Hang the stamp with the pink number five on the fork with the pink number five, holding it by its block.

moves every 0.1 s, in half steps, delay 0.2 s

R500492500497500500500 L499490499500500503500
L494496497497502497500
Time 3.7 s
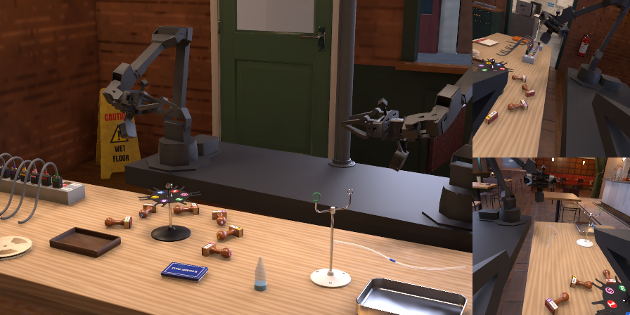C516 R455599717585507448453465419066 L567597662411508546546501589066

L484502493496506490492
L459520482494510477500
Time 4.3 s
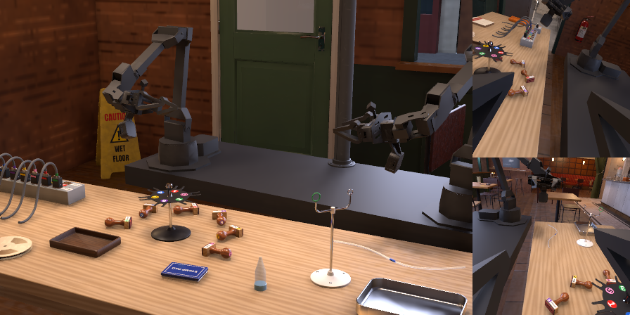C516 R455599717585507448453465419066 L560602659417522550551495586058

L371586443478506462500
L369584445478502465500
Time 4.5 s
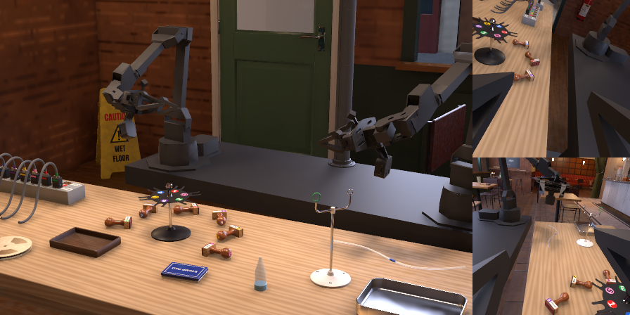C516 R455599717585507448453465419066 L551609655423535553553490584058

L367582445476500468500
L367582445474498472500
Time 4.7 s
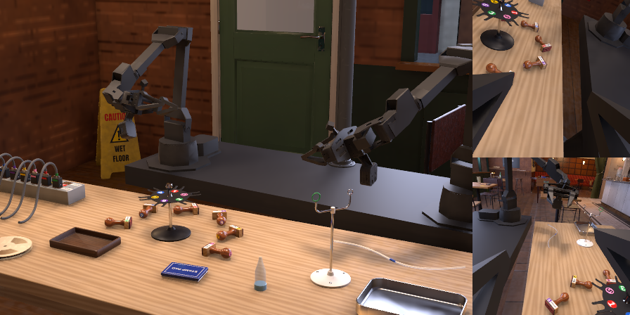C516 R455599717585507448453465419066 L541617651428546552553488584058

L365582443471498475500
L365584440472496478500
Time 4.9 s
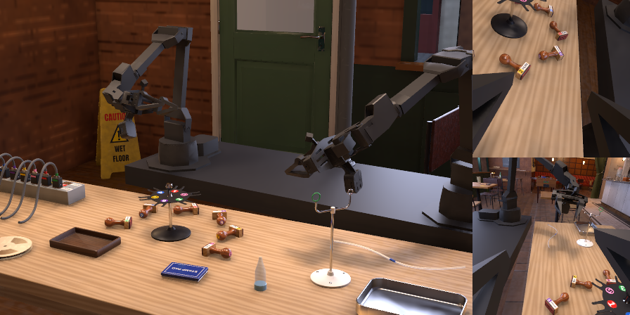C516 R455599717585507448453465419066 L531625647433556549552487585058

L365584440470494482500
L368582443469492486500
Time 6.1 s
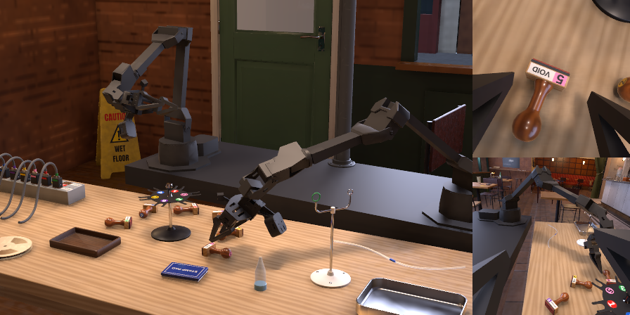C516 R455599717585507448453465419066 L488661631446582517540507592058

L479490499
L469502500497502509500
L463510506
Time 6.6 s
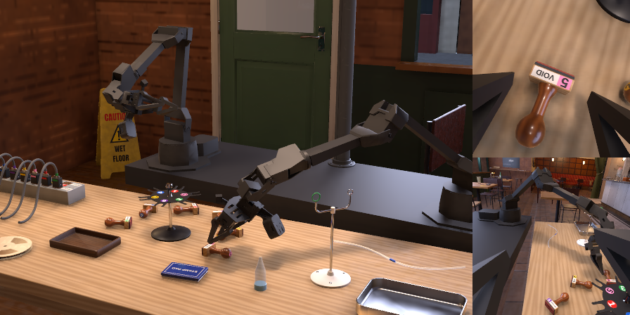C516 R455599717585507448453465419066 L486663631445582517539508592058

L470500507
L477492503499502507500
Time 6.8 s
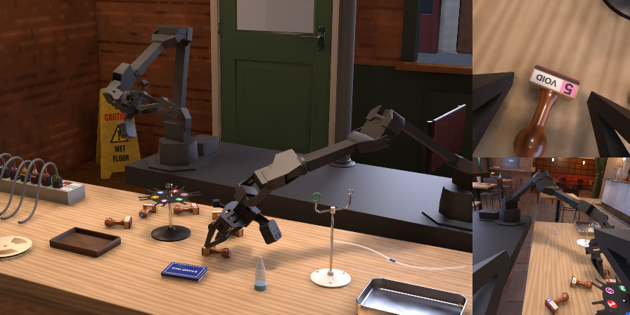C516 R455599717585507448453465419066 L484666631445582517540508591058

L483484500499500507470
L486478497
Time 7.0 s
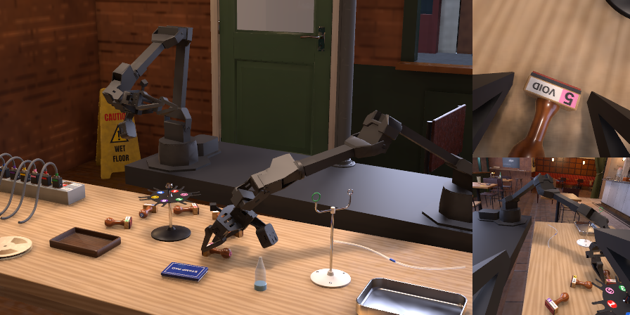C516 R455599717585507448453465419066 L482668632445582517541508591058

hold
hold
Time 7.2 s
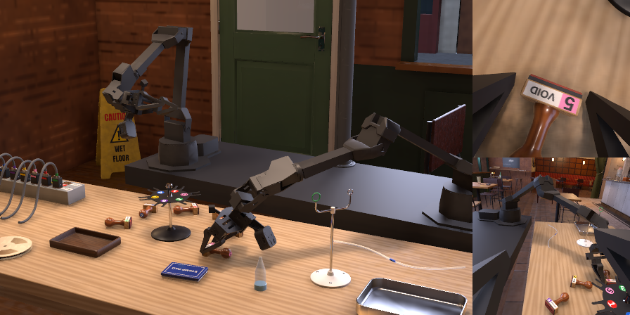C516 R455599717585507448453465419066 L482669632445581517541508591041

L487468499
L486432497497500509500
L486390500492504511500
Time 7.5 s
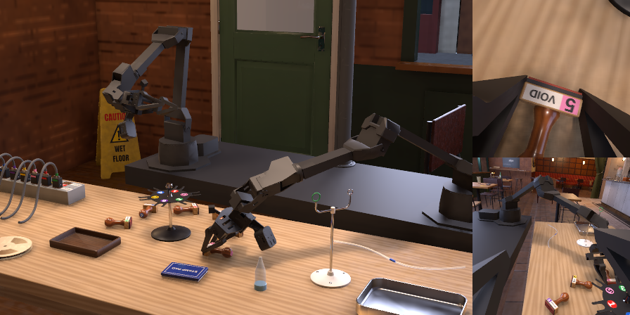C516 R455599717585507448453465419066 L482669632444581517541508591039

L495360517469520509500
L500336537445540508500
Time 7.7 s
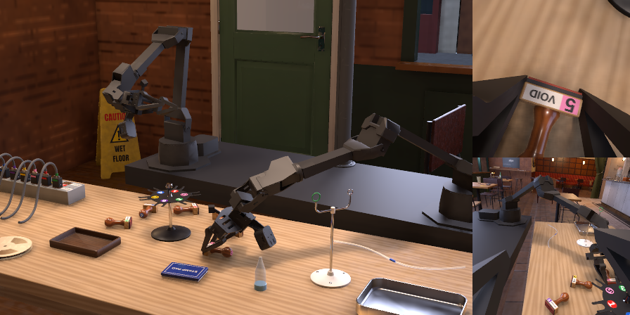C516 R455599717585507448453465419066 L482669632445582517541508591039

L503342562421560506500
L504374585405574502500
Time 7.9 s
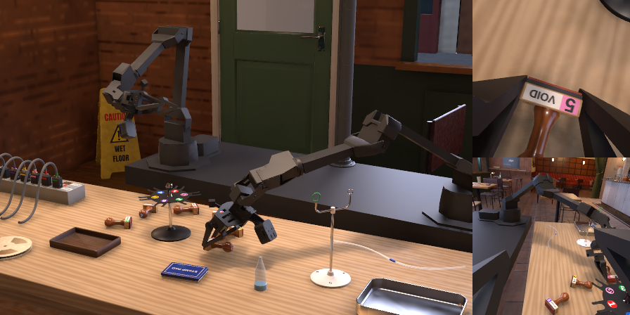C516 R455599717585507448453465419066 L482663632446583514545514588039

L504402593397582502500
L501418591395588504500
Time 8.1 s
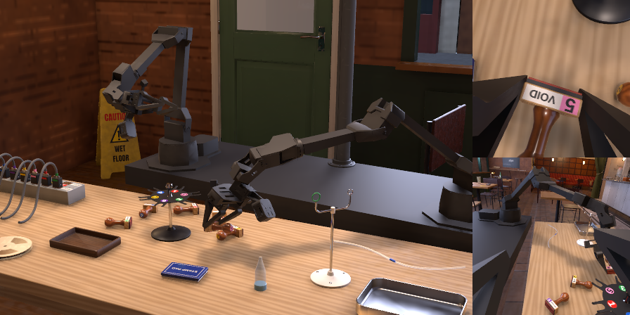C516 R455599717585507448453465419066 L484655636448585505559531574039

L502426583398590504500
L501432576398592504500
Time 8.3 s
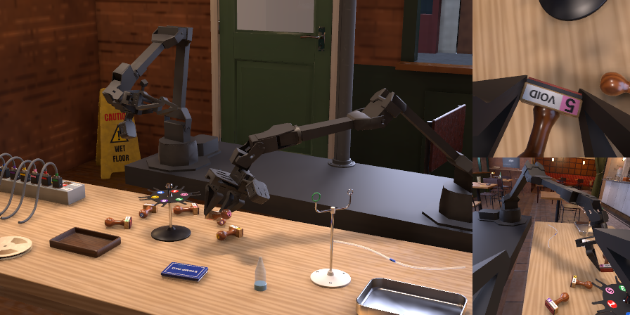C516 R455599717585507448453465419066 L484652644450586493575547547039

L498436574398592504500
L494442575400594505500
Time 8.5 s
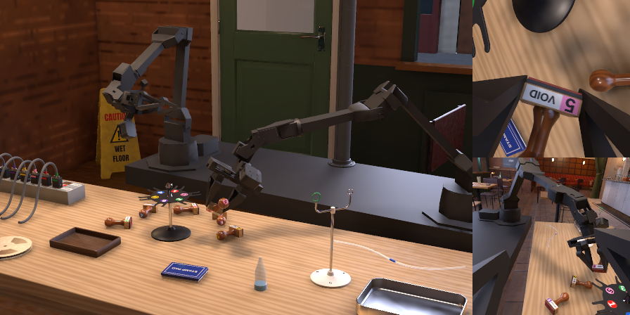C516 R455599717585507448453465419066 L485650651448584483583554511039

L489446576402596505500
L485454572407596504500
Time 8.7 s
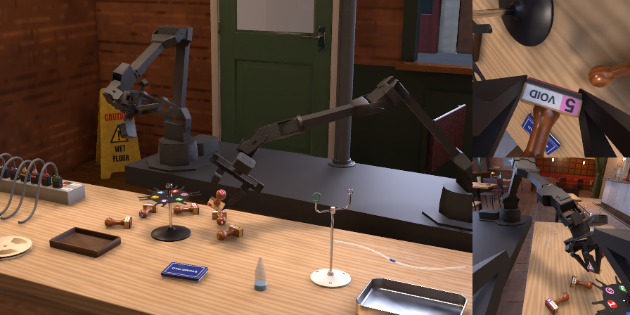C516 R455599717585507448453465419066 L486650657444579475582551475039

L481474557415588501500
L476492541428576499500
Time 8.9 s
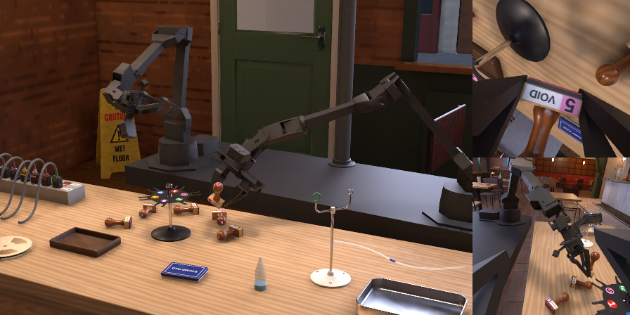C516 R455599717585507448453465419066 L486650663437572471571539441039

L471490524451552502500
L468492510472532503500
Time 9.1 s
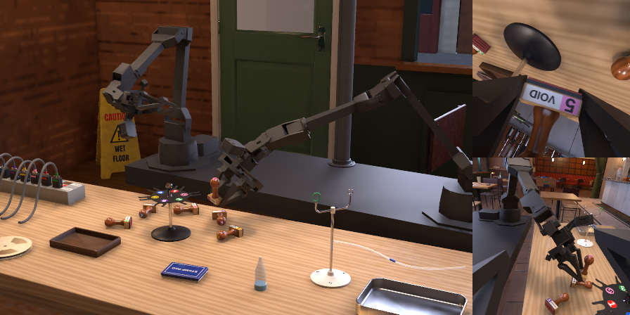C516 R455599717585507448453465419066 L485650668431567471554521419039

L475492503487514504500
hold
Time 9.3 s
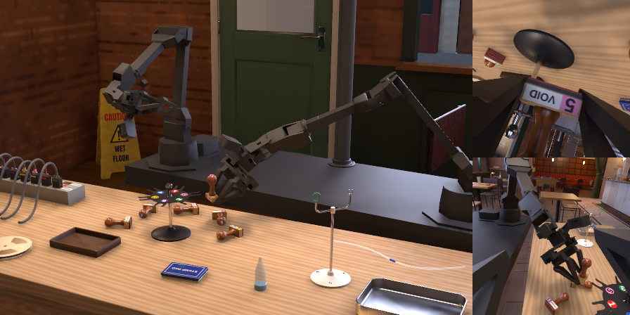C516 R455599717585507448453465419066 L483651670427563473541509409039

hold
hold
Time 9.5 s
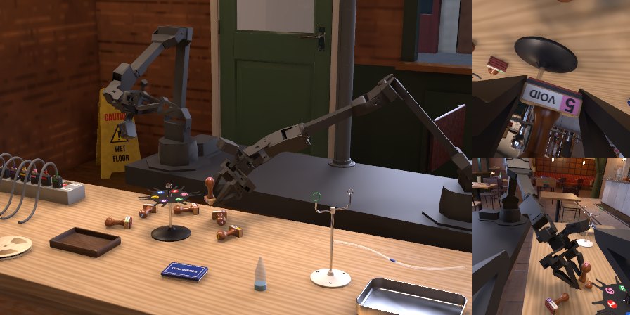C516 R455599717585507448454465419066 L482652670427563474538506408039

L477478492497498509500
L467482485497496511500
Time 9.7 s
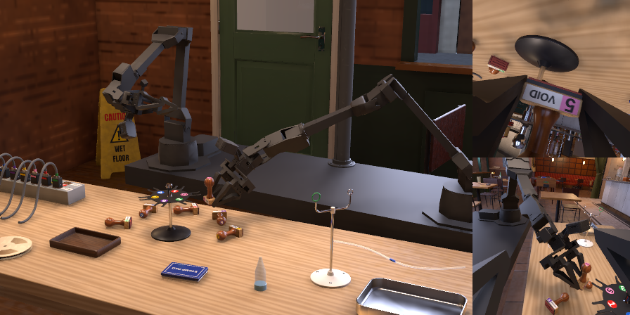C516 R455599717585507448454465419066 L481652670426562473538505408039

L460484483
L460482483499496507500
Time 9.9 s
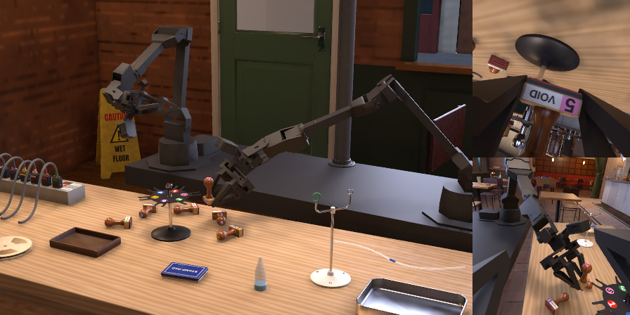C516 R455599717585507448454465419066 L480652670426562473538505408039

L460478483
L462476485
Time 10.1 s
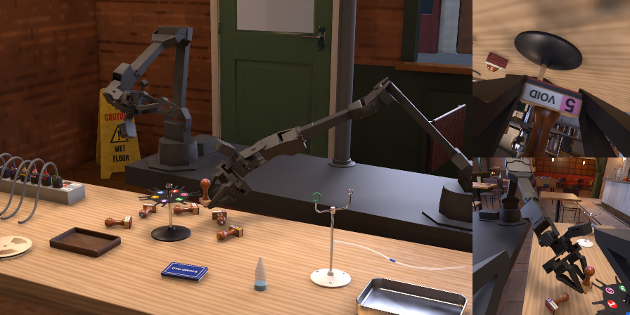C516 R455599717585507448454465419066 L478653669425560472539506408039

L465478488
L469480489
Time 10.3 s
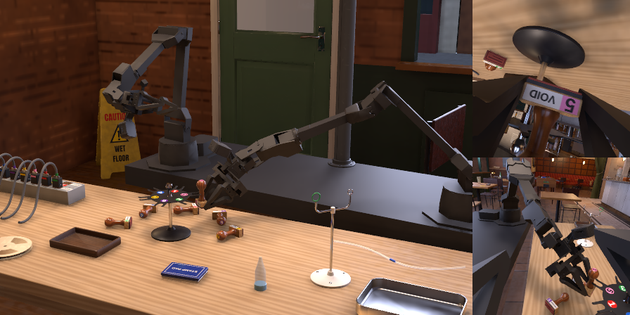C516 R455599717585507448454465419066 L475654668426560472539505408039

L474484492
L477486495501500507500
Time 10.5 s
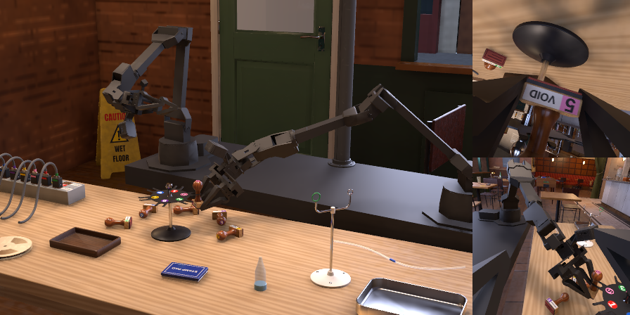C516 R455599717585507448454465419066 L473654668426560472539505408039

L482488496
L487488496
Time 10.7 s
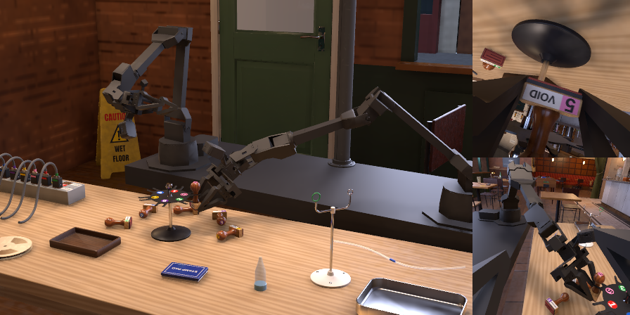C516 R455599717585507448454465419066 L472655667426560471539505408039

hold
hold
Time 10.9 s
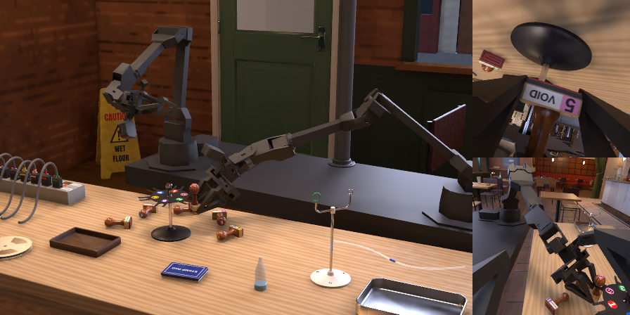C516 R455599717585507448454465419066 L471656667426560472539505408039

L491482497499500504500
hold
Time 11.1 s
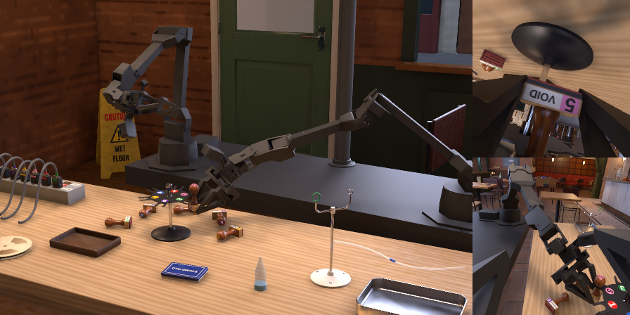C516 R455599717585507448454465419066 L471656667425560472539506408039

hold
L493464501500500506500
hold
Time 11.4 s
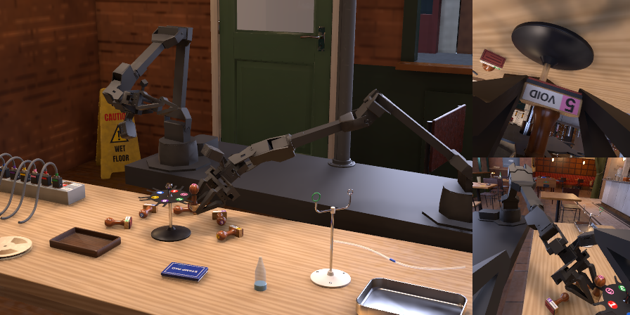C516 R455599717585507448454465419066 L471656667425560472539506408039

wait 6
L492464500500500506510
hold
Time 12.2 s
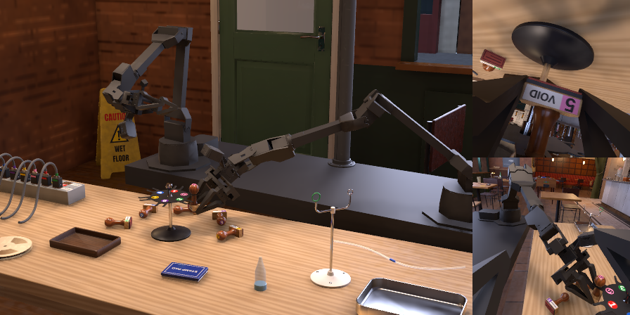C516 R455599717585507448454465419066 L471656667425560472539506408039

hold
L492464500
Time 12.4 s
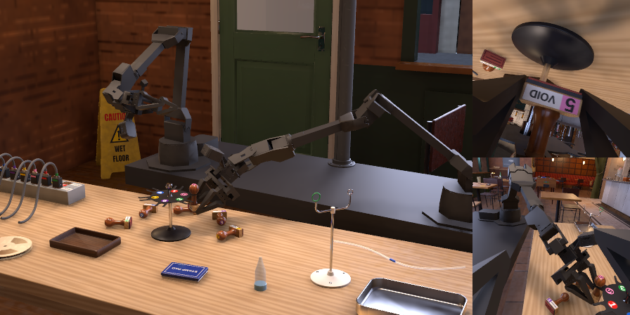C516 R455599717585507448454465419066 L471656667425560472539505408049

L492464500500500508509
L497456503
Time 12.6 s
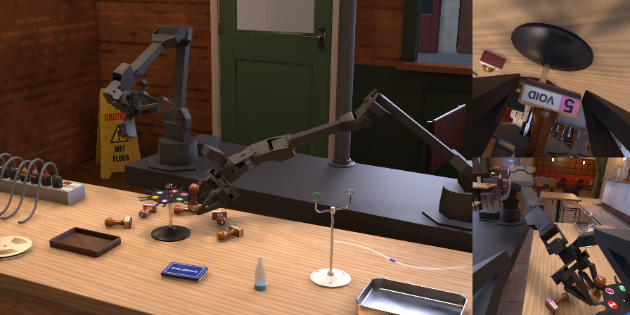C516 R455599717585507448454465419066 L471656667425560472539505408049

L509444508499502510500
L528438517
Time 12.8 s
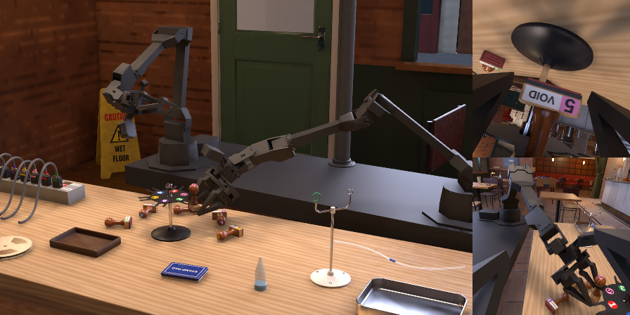C516 R455599717585507448454465419066 L471656667425560472539506408058

L547424529499506507500
L567418540499510504500
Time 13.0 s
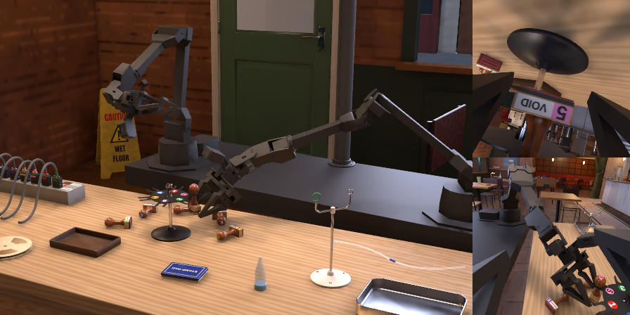C516 R455599717585507448454465419066 L473658667426561471540505408058

L588420547499512499500
L592418546499512496500
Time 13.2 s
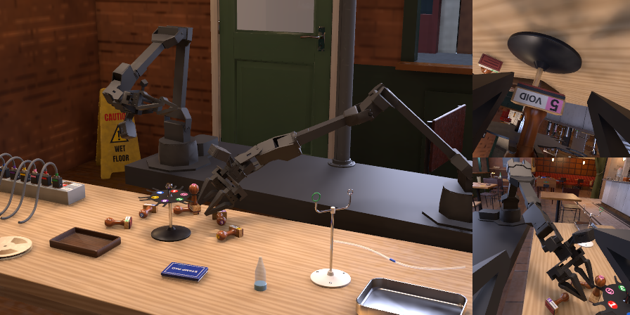C516 R455599717585507448454465419066 L477656668426561471539505408058

L587414540499510493500
L567418532499510493500
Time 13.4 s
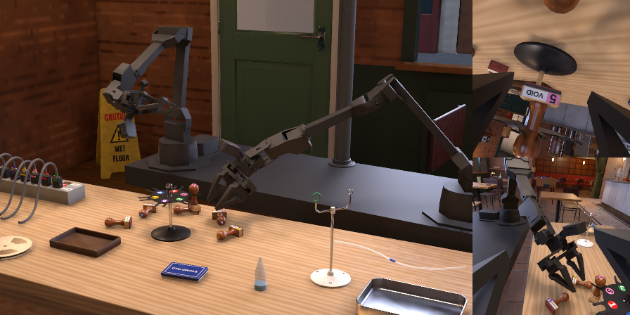C516 R455599717585507448454465419066 L485653672427563473537503407058

L548428522
L528440514501502501500
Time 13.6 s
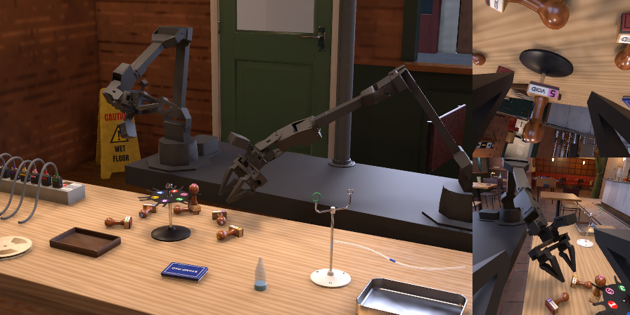C516 R455599717585507448454465419066 L492650675429565475533501406058

hold
hold
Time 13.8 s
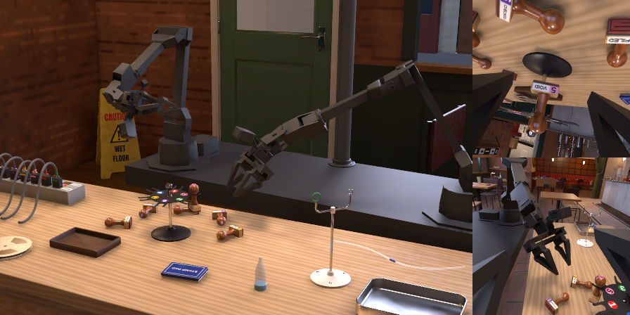C516 R455599717585507448454465419066 L496647676430567476532499405058

hold
hold
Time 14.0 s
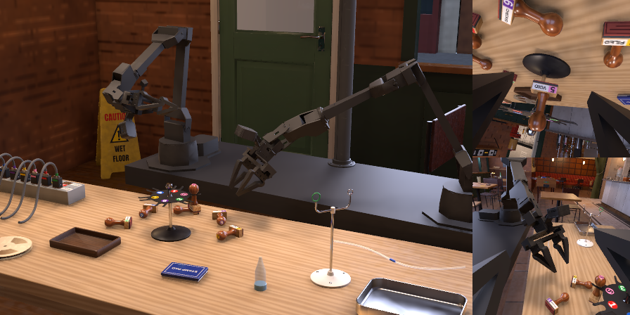C516 R455599717585507448454465419066 L497646677431568476532499405058

hold
hold
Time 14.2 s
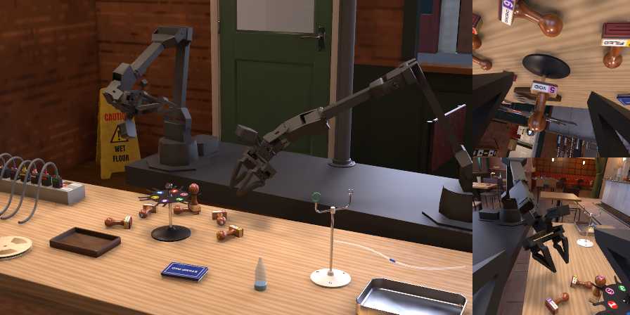C516 R455599717585507448454465419066 L497647677431568476532499405058

hold
hold
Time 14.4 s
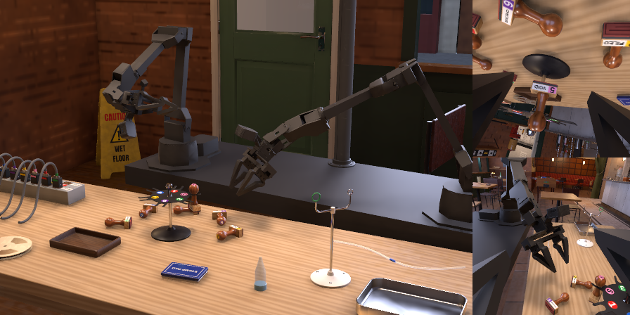C516 R455599717585507448454465419066 L497647677431568476532500405058

hold
hold
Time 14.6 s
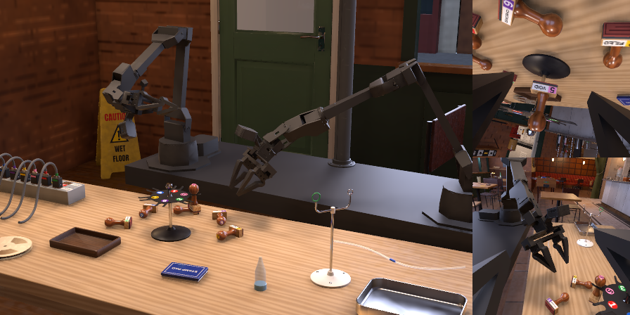C516 R455599717585507448454465419066 L497647677431568476532500405058

hold
hold
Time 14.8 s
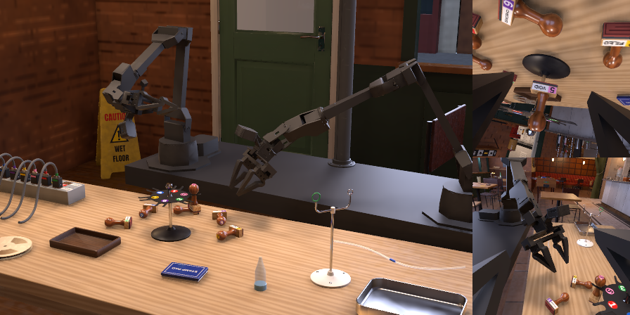C516 R455599717585507448454465419066 L497647677431568476532500405058

done
